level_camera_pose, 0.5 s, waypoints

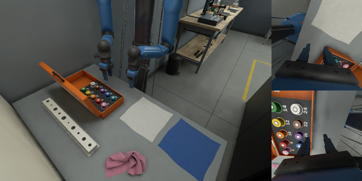R -172 570 736, 1 100 -1, 40 1 92, 45. L 5 569 664, 0 100 0, -39 0 -92, 45. Base. Camera 701, 3 69 73, 100 -4 0
R457643434501600499540501592045 L501642416500600500461500408045 B500500500

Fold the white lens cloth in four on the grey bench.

R458643433500600499540500592045 L502642415500600500461500408045 B521590458
